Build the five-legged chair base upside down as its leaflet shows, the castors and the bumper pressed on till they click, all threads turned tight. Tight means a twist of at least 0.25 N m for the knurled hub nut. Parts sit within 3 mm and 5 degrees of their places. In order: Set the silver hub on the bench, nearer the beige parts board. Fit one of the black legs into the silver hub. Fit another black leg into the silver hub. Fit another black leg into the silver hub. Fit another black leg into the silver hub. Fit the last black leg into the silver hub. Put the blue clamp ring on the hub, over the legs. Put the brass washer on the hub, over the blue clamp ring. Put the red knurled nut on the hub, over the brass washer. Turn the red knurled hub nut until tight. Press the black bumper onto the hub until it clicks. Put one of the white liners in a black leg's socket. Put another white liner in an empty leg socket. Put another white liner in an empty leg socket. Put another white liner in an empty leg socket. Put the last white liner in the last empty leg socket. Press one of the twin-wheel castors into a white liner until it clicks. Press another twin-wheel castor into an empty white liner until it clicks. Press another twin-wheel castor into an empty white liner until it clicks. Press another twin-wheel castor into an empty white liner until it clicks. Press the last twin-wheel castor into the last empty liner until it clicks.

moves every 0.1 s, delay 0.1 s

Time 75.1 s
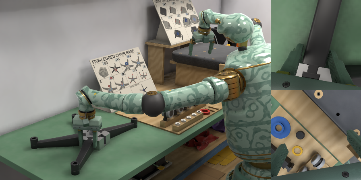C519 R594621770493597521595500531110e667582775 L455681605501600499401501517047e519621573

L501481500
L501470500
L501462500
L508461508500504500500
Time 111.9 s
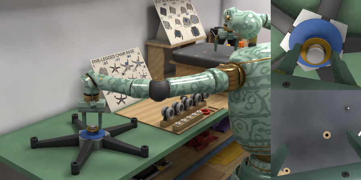C519 R635621793498597522599500510110e707582782 L457670623500600500400500506054e526615598

L500504500
hold
hold
L500500500500500500516
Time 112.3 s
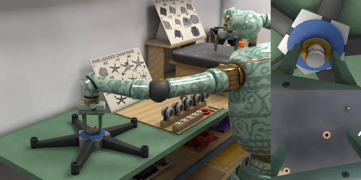C519 R635620793498597522599500510110e707582782 L457672623500600500400500506054e526616598

hold
hold
hold
L501497500
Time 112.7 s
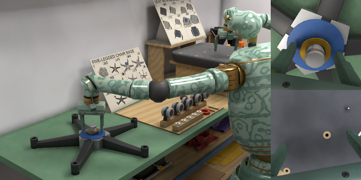C519 R635621793498597522599500510110e707582782 L457672623500600500400500506070e526616598

L502486502500501500500
L505473506500503500500
L513463517500508500500e501486496
L521461530500514500500
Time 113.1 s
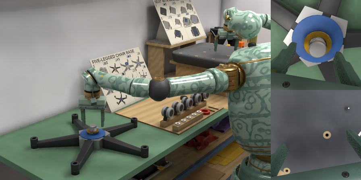C519 R635620792498597522599500510110e707582782 L460662627500600500401500512070e526613597

L528468540500519500500
L534477546500522500500
L538486549500525500500
L540491549500526499500
